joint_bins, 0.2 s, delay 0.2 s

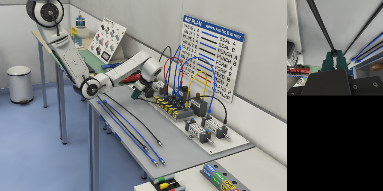R joints 21 19 -7 91 35 -110 82, 806 -68 919, 6 50 -86, -99 -8 -12, 12. Torso joints 606. Base. Camera -377 -982 1615, 73 53 -42, 61 -79 5

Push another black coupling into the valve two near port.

129 121 119 148 101 133 107 1 128 128 128 128
